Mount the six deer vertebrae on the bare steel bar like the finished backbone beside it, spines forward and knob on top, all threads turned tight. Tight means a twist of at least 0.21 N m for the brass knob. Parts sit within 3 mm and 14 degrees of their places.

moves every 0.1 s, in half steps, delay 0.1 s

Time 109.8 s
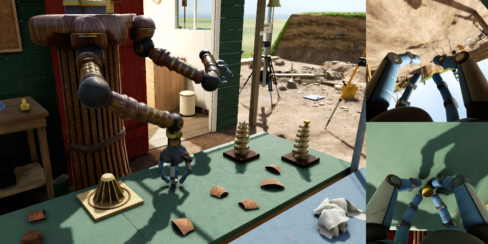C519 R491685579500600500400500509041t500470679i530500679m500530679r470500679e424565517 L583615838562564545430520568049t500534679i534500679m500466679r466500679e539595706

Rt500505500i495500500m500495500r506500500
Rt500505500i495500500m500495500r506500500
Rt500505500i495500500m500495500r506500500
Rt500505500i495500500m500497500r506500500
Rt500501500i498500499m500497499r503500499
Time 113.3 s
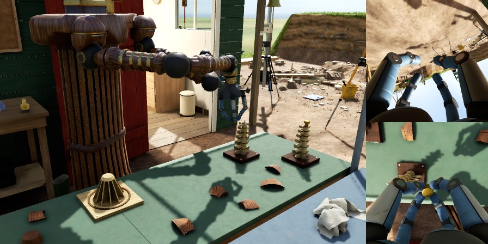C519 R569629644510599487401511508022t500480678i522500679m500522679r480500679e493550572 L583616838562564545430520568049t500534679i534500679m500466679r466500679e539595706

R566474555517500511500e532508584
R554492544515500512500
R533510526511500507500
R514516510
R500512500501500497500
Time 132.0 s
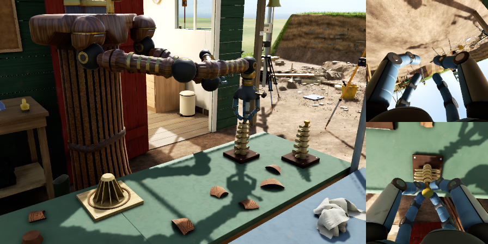C519 R585633656500600500400500509022t500480678i522500678m500522678r480500679e500559593 L583616838562564545430520568049t500534679i534500679m500466679r466500679e539595706

R496502495t502510495i479501488
Rt502510495
R497504497t502510495
Rt502510495
R496504495t502510495i480501489
R497502491t502510495
R499500490t502510495
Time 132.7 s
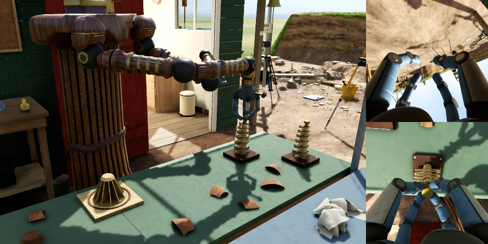C519 R585633656501600500400500509022t500480678i522500678m500522678r480500679e500559592 L583616838562564545430520568049t500534679i534500679m500466679r466500679e539595706

R499498490t502510495i479501488
R495498491t502510494
R494500494t501510495
R494502496t501510495
R495504498t501510495i480502489
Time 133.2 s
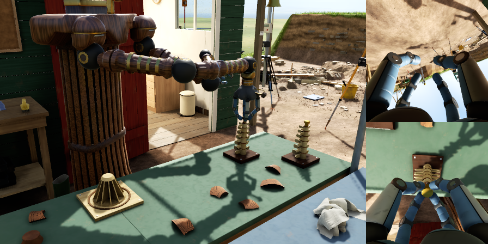C519 R584633655501600500400500509022t500479678i521500678m500522678r479500679e500559592 L583616838562564545430520568049t500534679i534500679m500466679r466500679e539595706

Rt501511494
Rt501511494i481502489r518501490
Rt501511494i480502489
Rt501511494
Rt501511494i481502489
R496504495500528500500t501511494
R496504495500566500500t501511494
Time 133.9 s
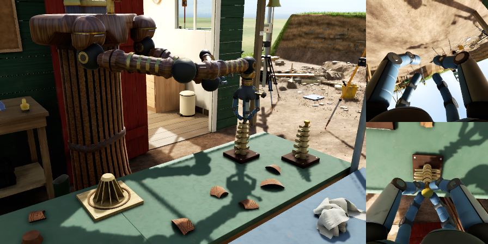C519 R584633655501600500400501509022t500479678i522500678m500521678r480500679e500559592 L583616838562564545430520568049t500534679i534500679m500466679r466500679e539595705

R494504496500588500500t501510494e503506509
R494504496500592500500t501510495
R495504498500594500500t501511495
R495504498500596500500t501511495r519501490e502512512
R495504498501596502500t501511495
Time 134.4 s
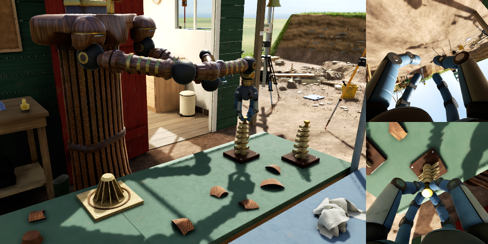C519 R584633655501600500434501575022t500479678i522500678m500521678r480500679e500561592 L583616838562564545430520568049t500534679i534500679m500466679r466500679e539595706

R495504498501596502500t501511494e502508512
R495504498500598500500t501510494
R495504498500598500500t501510494e501506508
R495504498500596500500t501510495
R496504499500596500500t501510495r519500490
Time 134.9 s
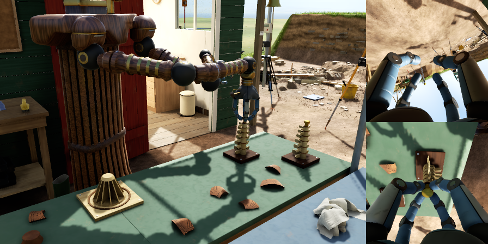C519 R584633655501600500528500596022t500480678i522500678m500522678r480500679e500562592 L583616838562564545430520568049t500534679i534500679m500466679r466500679e539595706

R496504499502598499500t501510495
R496504499502598499500t501511494
R496504499500598500500t501511494
R496504499500598500500t501511494
R497504499502596499500t501510495e501512510
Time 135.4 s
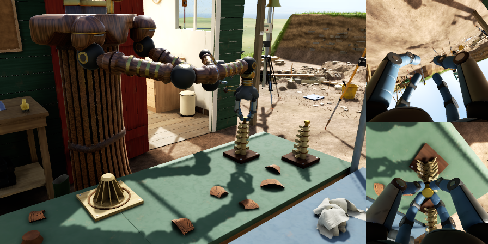C519 R584633655501600499590499544022t500480678i522500678m500522678r480500679e500566593 L583616838562564545430520568049t500534679i534500679m500466679r466500679e539595706

R497504499502596499500t501510495
R497504499502598499500t501511495
R497504499502598499500t501511494e501512510
R497504499500598500500t501511494
R497504499500596500500t501511494
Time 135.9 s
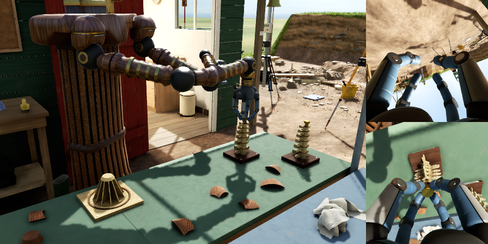C519 R584633655501600500590500455022t500480678i522499678m501522678r480500679e499569593 L583616838562564545430520568049t500534679i534500679m500466679r466500679e539595706

R497504499500596500500t501511494e500512511
R497504499499598498500t501511494
R499504498499598498500t501511494
R499504496502598499500t501511494e500516511
R499504496502598499500t501511494i480503489r519499489
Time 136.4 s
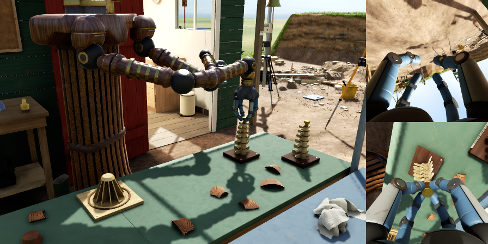C519 R584633655500600499519499402022t500480678i522499678m501522678r480500679e499572595 L583616838562564545430520568049t500534679i534500679m500466679r466500679e539595706

R499504496499598498500t501511494i481503489
R497504497499592498500t501511494e500514511
R499504496499560498500t501511495i481503490
R499504496500524500500t501511495r518500490
Rt501511494i480502489
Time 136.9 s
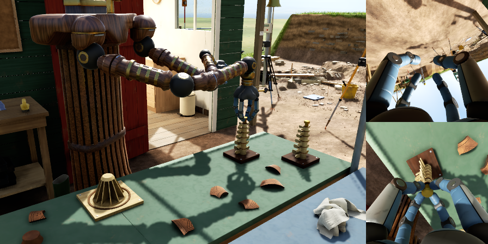C519 R584633656501600500443500418022t500480678i522500678m500522678r480500679e498576596 L583616838562564545430520568049t500534679i534500679m500466679r466500679e539595706

Rt501511494
R497498499t501511494
Rt501511494
Rt501511494m500482490
Rt501511494
R496498499t501511494
Rt502511494
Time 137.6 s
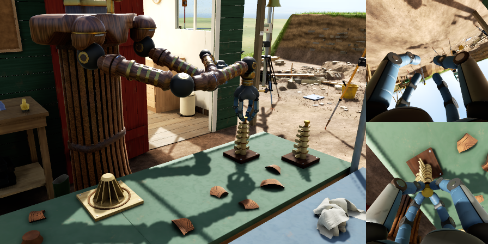C519 R584633656500600500441500419022t500480678i522500678m500522678r480500679e498576596 L583616838562564545430520568049t500534679i534500679m500466679r466500679e539595705

Rt502511494i481503489
Rt502511494
Rt502511494
R497500497t501505497i490501495m500491495r510500495
R497504497t500499500i499500500m500499500r501500500
R496504495i501500500m500501500r499500500
Rt500499500i501500500m500501500r498500500
R499506496t500498500i502500500m500502500
Rt500498500i503500500m500503500r498500500
